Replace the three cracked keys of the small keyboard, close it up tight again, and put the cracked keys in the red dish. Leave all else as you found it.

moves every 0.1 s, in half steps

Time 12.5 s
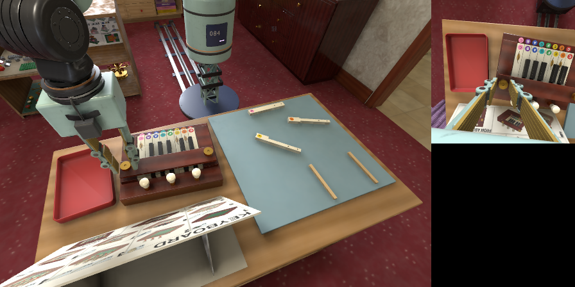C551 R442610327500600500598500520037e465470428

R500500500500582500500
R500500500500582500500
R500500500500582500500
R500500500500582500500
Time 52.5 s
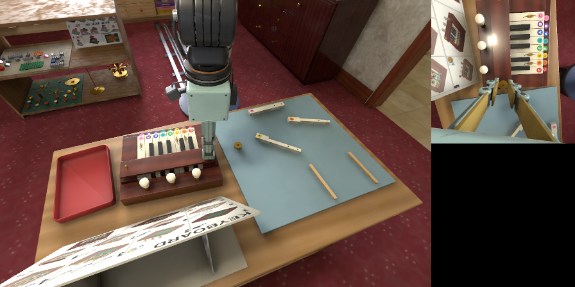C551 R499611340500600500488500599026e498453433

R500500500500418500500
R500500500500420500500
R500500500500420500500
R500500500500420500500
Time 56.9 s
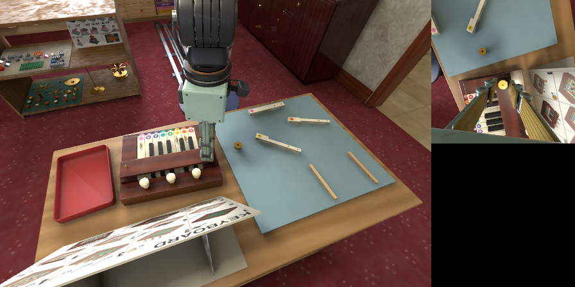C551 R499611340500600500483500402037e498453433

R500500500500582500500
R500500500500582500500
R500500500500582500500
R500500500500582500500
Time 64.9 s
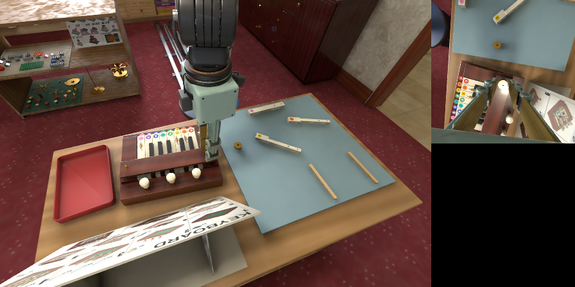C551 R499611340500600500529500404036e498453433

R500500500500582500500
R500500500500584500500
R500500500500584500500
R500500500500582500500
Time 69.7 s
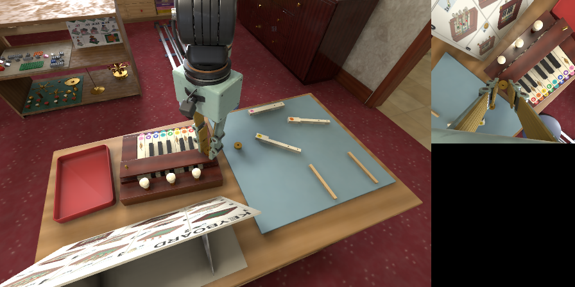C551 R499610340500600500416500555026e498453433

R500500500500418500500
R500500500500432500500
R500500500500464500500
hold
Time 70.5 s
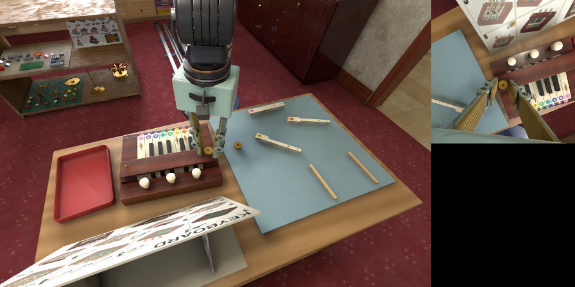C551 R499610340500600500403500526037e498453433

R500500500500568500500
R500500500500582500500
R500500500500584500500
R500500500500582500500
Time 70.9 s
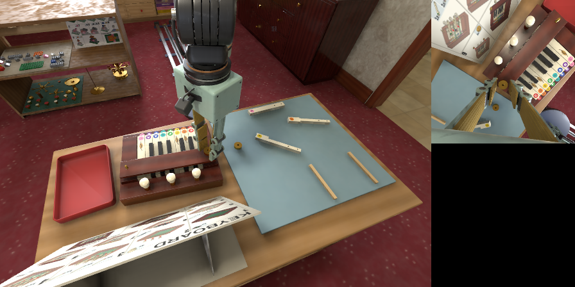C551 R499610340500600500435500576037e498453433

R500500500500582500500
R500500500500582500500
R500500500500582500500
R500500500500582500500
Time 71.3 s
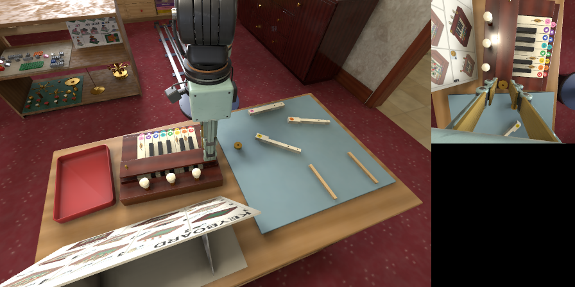C551 R499610340500600499491501600037e498452433

R500500498500582500500
R500500498500582500500
R500500500500582500500
R500500502500584500500
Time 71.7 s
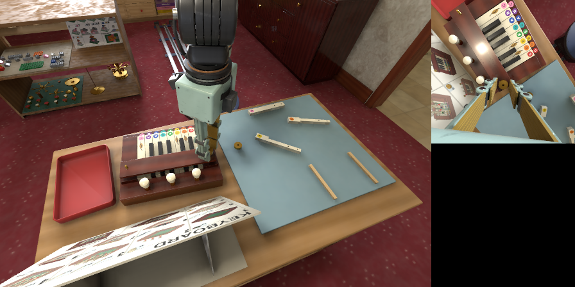C551 R499610340500600500550501586037e498453433

R500500500500584500500
R500500500500582500500
R500500500500582500500
R500500500500582500500
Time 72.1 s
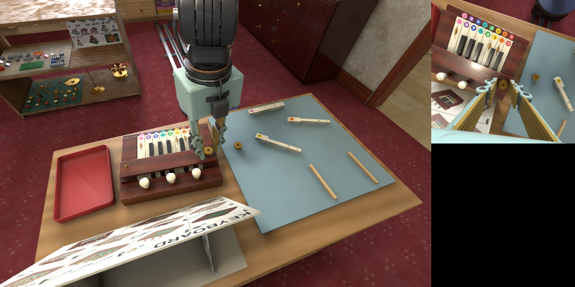C551 R499610340499600500591501541037e499453433

R500500500500582500500
R500500500500582498500
R500500500500582498500
R500500500500582500500
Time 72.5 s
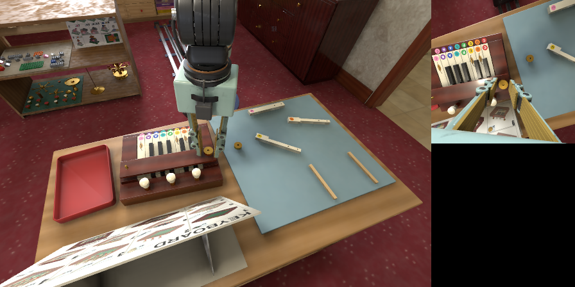C551 R499610340500600500598500481037e498453433

R500500500500582500500
R500500500500582500500
R500500500500584500500
R502500500500582500500
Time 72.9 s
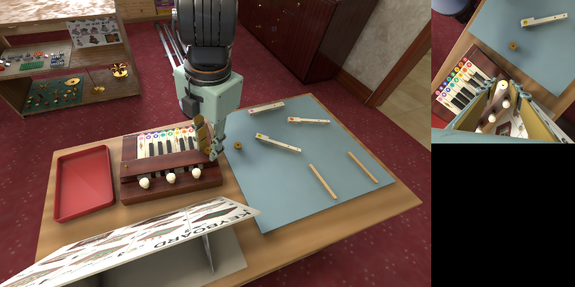C551 R499610340500600500568500427037e498453433

R500500500500582500500
R500500500500582500500
R500500500500582500500
R500500502500582500500
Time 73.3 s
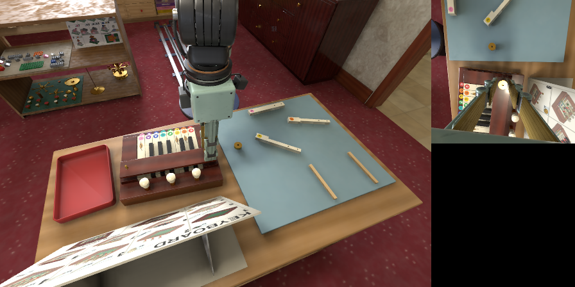C551 R499610340500600500514500401037e498453433

R500500500500584500500
R500500500500582500500
R500500500500582500500
R500500500500582500500
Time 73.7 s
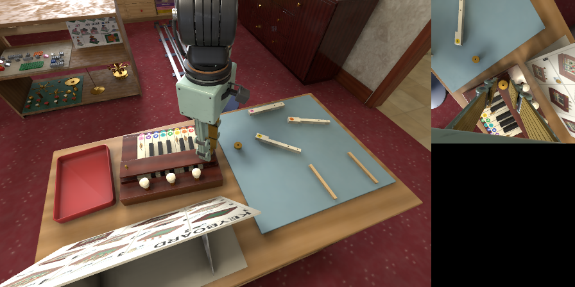C551 R499610340500600500454500411037e498453433

R500500500500582500500
R500500500500582500500
R500500500500582500500
R500500500500582500500
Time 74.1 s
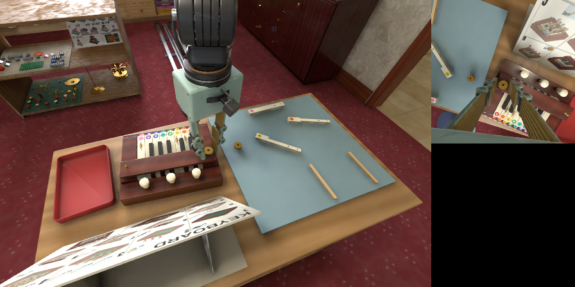C551 R499610340500600500411500454037e498453433

R500500500500572500480
hold
R500500500500496500500
R500500500500456500500
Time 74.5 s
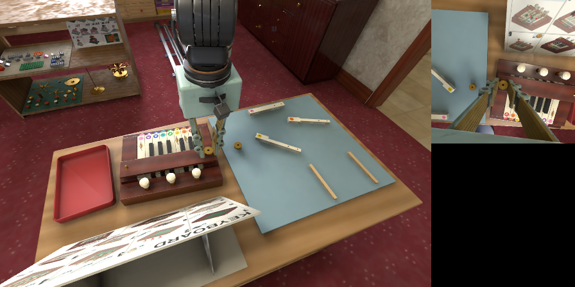C551 R499610340500600500404500470027e498453433

R500500500500430500500
R500500500499418498500
R500500500500416500500
R500500500500416500500
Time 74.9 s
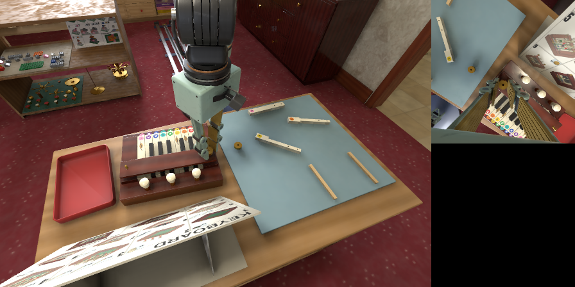C551 R499610340500600500438500421026e498453433

R500500500500416500500
R500500500500418500500
R500500500500418500500
R500500500500418500500
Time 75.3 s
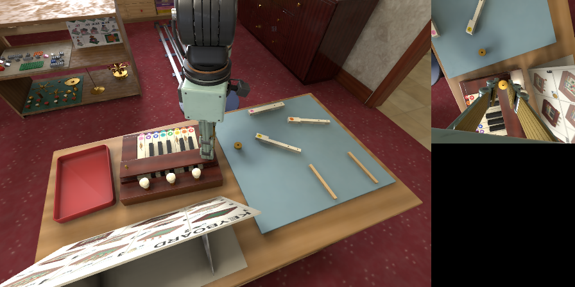C551 R499610340500600500495500400026e498453433

R500500500500418500500
R500500500500416500500
R500500500500416500500
R500500500500418500500
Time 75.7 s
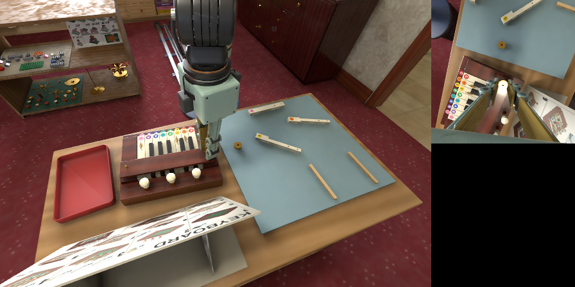C551 R499610340500600500555500416026e498453433

R500500500500418502500
R500500500500418500500
R500500500500418500500
R500500500500418500500
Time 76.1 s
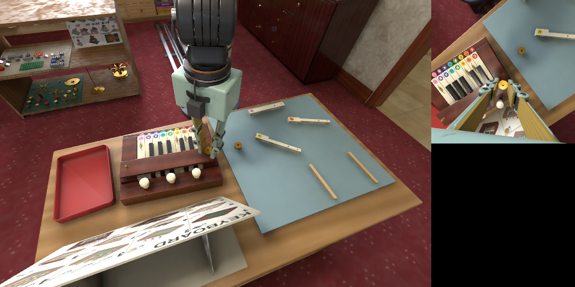C551 R499610340500600500593500463026e498453433

R500500500500418500500
R500500500500416500500
R500500500500416500500
R500500500500418500500
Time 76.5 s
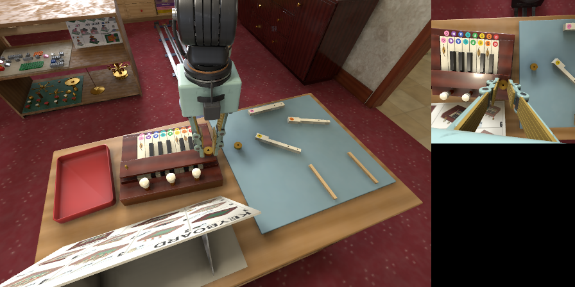C551 R499610340500600501597500524026e498453433

R500500500500418500500
R500500500500418500500
R500500500500418500500
R500500500498418500500
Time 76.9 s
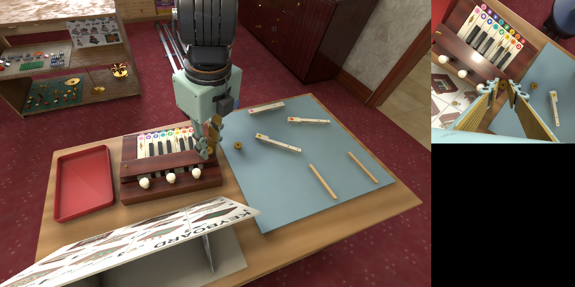C551 R499610340500600500566500575026e498453433

R500500500500416500500
R500500500500416500500
R500500500500418500500
R500500500500418500500
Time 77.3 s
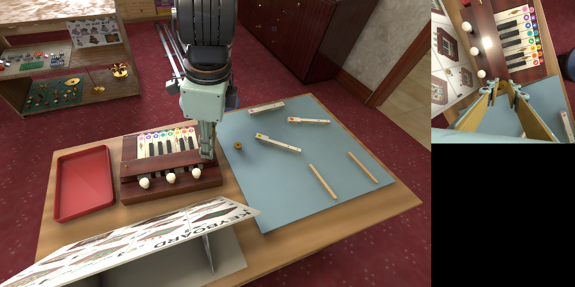C551 R499610340500600500509500600026e498453433

R500500500500418500500
R500500500500418500500
R500500500500416500500
R500500500500416500500
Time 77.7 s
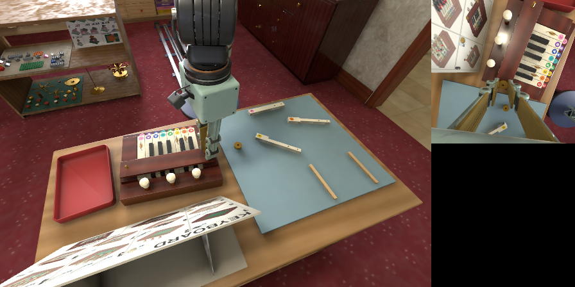C551 R499610340500600500449500586026e498453433

R500500500500418500500
R500500500500418500500
R500500500498418500500
R500500500500418500500
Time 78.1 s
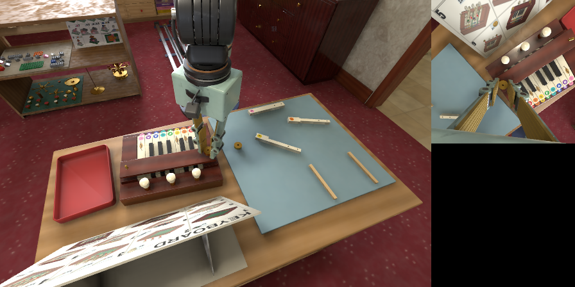C551 R499610340500600500409500541026e498453433

R500500500500434500500
R500500500500464500500
hold
hold
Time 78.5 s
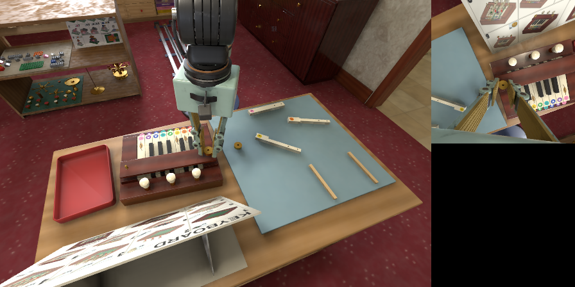C551 R499610340500600500402500519026e498453433

R500500500500504500510
R500500500500512500500
R500500500500540500500
R500500500500568500500
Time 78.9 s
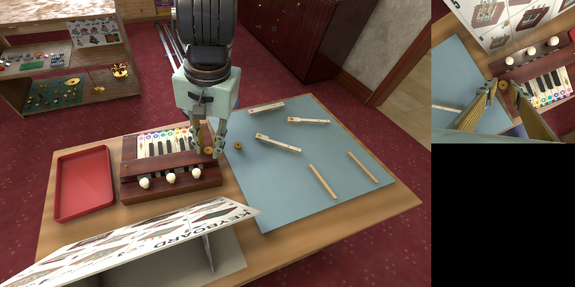C551 R499610340500600500408500538036e498453433

R500500500500580500500
R500500500500582500500
R500500500500582500500
R500500500500582500500
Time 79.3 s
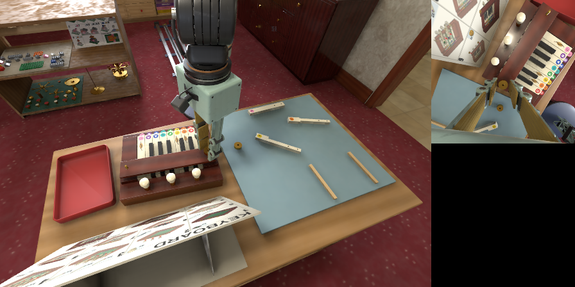C551 R499610340500600500446500584036e498453433

R500500500500582500500
R500500500500582500500
R500500500500582500500
R500500500500582500500
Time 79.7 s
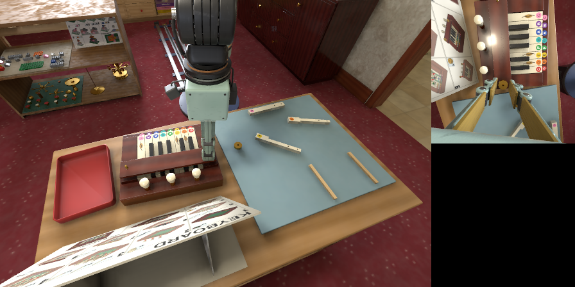C551 R499610340500600500505500600036e498453433

R500500500500582500500
R500500500500582500500
R500500500500582500500
R500500500500582500500
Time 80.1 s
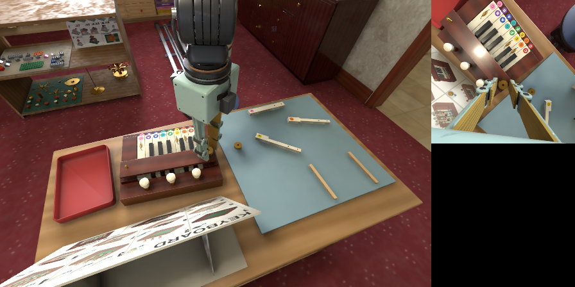C551 R499610340500600500562500579036e498453433

R500500500500582500500
R500500500500582500500
R500500500500582500500
R500500500500582500500
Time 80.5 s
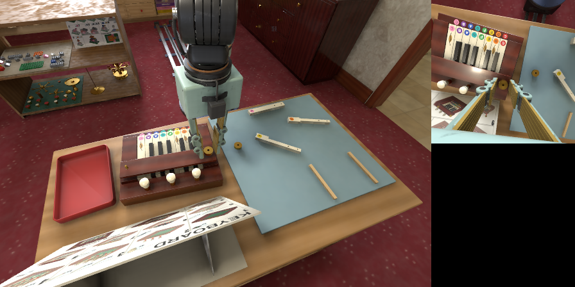C551 R499610340500600500596500528036e498453433

R500500500500574500481
R500500500500540500500
R500500500500500500500
R500500500500460500500
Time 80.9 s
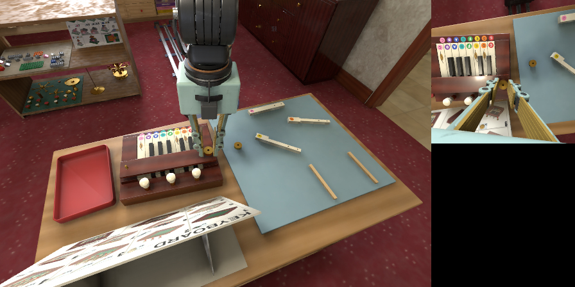C551 R499610340500600500600500509027e498453433

R500500500500430500500
R500500500500418500500
R500500500500416500500
R500500500500418500500
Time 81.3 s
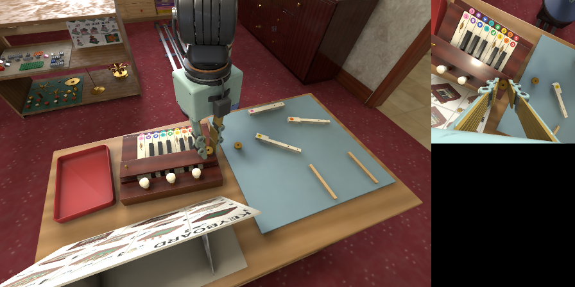C551 R499610340500600500577500564026e498452433

R500500500500418500500
R500500500500418500500
R500500500500418500500
R500500500500418500500
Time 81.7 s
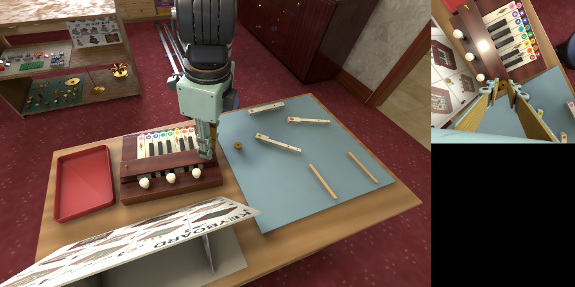C551 R499610340500600500526500596026e498452433

R500500500500418500500
R500500500500418502500
R500500500500418500500
R500500500500418500500
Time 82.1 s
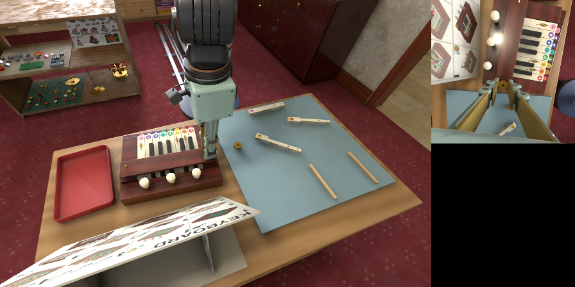C551 R499610340500600500466500594026e498452433

R500500500500418500500
R500500500500418502500
R500500500500418500500
R500500500500418500500
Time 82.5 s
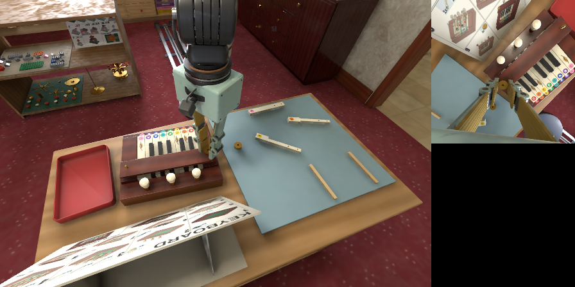C551 R499610340500600500418500557026e498453433

R500500500500418500500
R500498500500428500500
R500494500500460500500
R500492500500488500500
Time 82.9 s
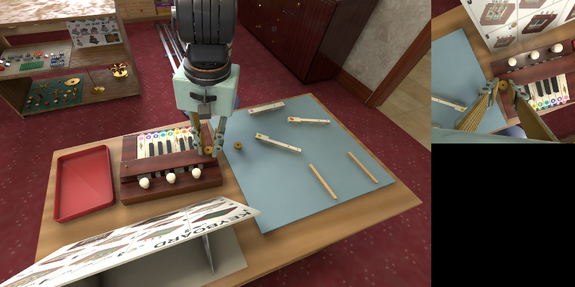C551 R499609340500600500402500519026e498452433

hold
hold
R500490500
R500480500
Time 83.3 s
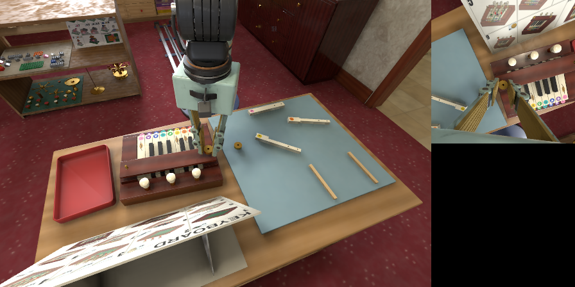C551 R499608340500600500402500519026e498452434

R500474500
R502474500500504500500
R514472503500522500500
R526468504500544500500
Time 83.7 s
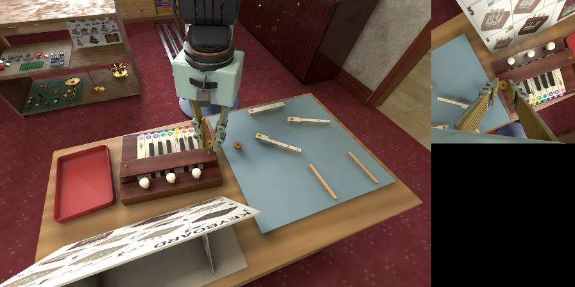C551 R501602340500600499405501530026e499448436

R536476505502562500500
R542484506502572500500
R546494507502576500500
R545496509500578500500
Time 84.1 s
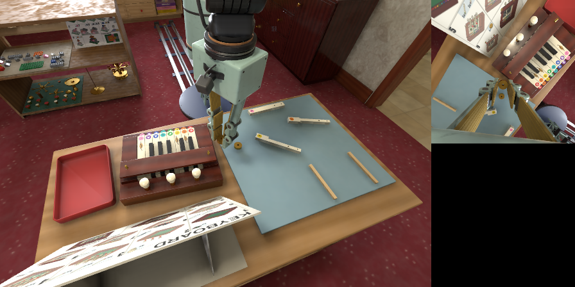C551 R509599342499600500434500575026e504446438

R544500507500578498500
R546502507500576498500
R544506507500576498500
R545512509500576500500
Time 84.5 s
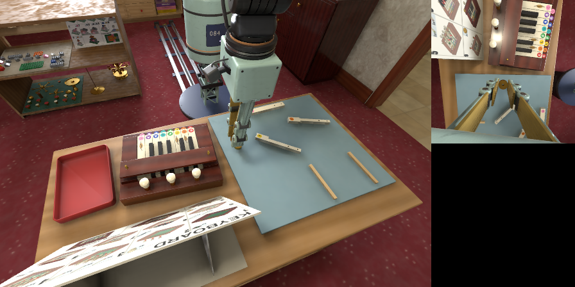C551 R519600343500600500485500599026e509445438

R545524509500578500500
R544536507500576500500
R538556505500568498500
R532570506500554498500
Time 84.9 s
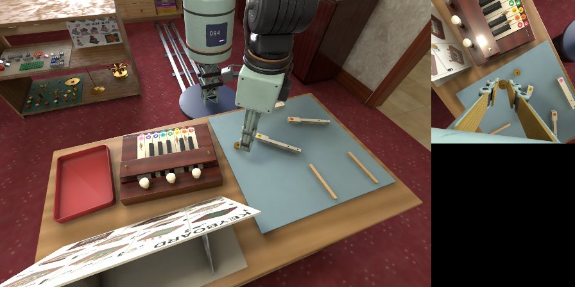C551 R528609345500600501537499593026e515449436

R520576503499536498500
R510572502498520500500
R504566501
R502560500
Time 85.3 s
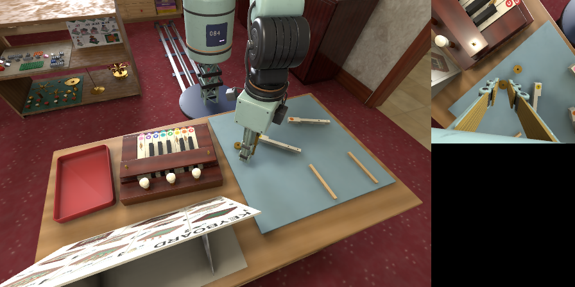C551 R530624345500600501549499587026e518459431

R500542500
R500526500498502500515
R500512500
hold
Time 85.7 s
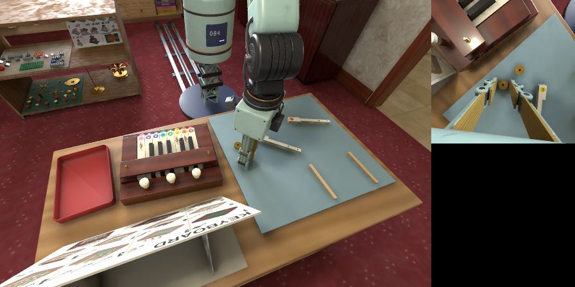C551 R530630345500600500550500586042e518463429

hold
hold
hold
R500486500
R500474500
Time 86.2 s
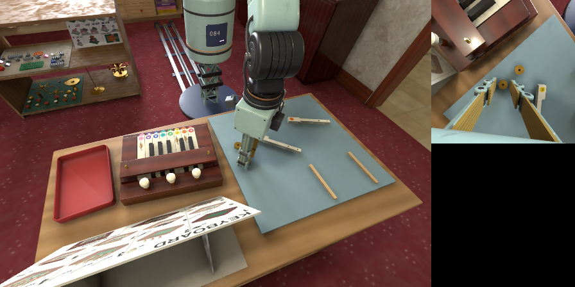C551 R530628345500600500550500587042e518462429

R500462500
R498456500500502500500
R488432499500514500500
R476410496500532500500
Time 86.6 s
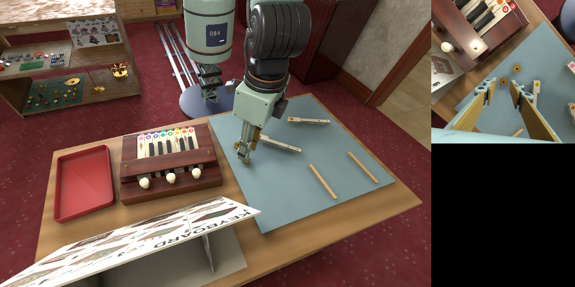C551 R528616345500600499556501583042e517455433

R461416492502554500500
R447442489502570499524
R439468487502580499500
R437478486502582500500
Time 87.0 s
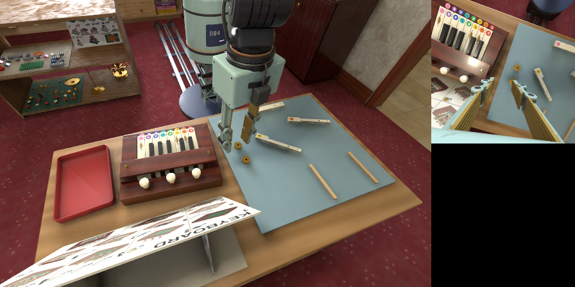C551 R517604343500600499590500543060e510448437

R439490487502582500500
R441498489502580500500
R439500489500580500500
R439500487500580502500
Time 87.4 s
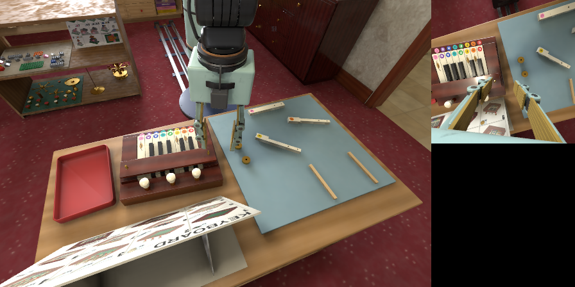C551 R504603340501600500599499484066e502449436

R439500489500580502500
R441502489500580502500
R441502489500580502500
R441504487500580500500
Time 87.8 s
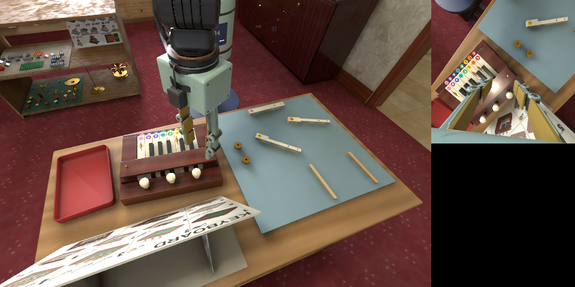C551 R492603338500600500572500431066e495450434

R441508487500580500500
R441512489500576502500
R453516490500562502500
R467518494500544502500
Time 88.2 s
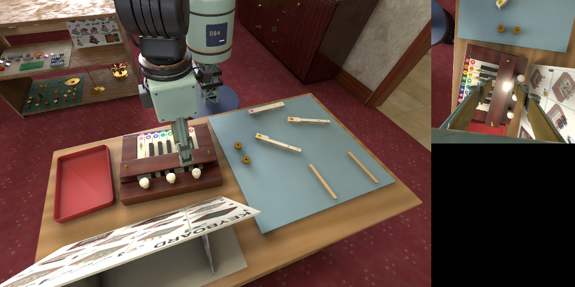C551 R480606336501600501529500404066e488454433

R483514496500524502500
hold
R500498500
hold
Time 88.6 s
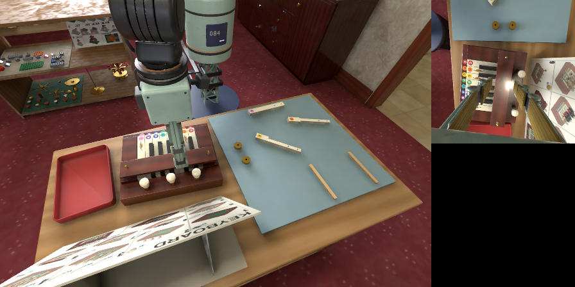C551 R479607335500600500523500403066e486455432

R500502500
R502514500
R502526500
R500530500
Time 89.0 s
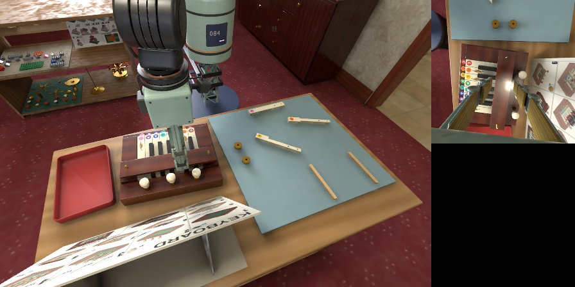C551 R479611335500600501523501403066e487457431

R500524500498498500478
R500512500
R500504500500500500500
hold
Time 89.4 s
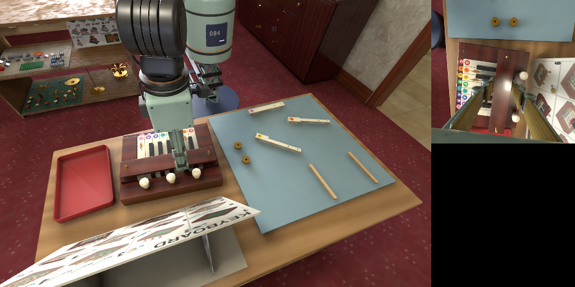C551 R479613335500600500523500403051e486459430

hold
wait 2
R500500500500500500490
hold
hold
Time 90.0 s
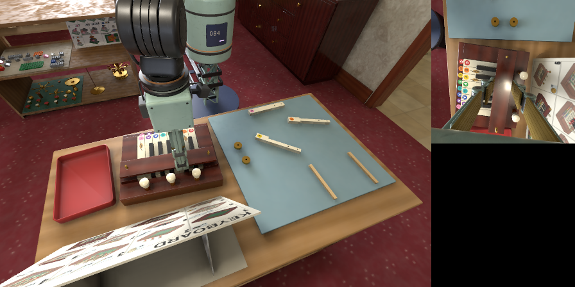C551 R479613335500600500523500403051e486459430

hold
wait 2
R500484500
R500468500
R500454502
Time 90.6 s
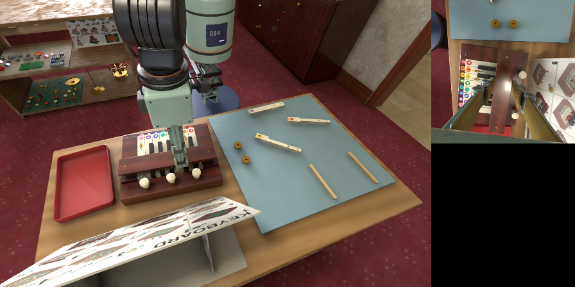C551 R479610335500600500523500403051e486457431

R504456501
R531458501
R563462503
R601472507501496502500
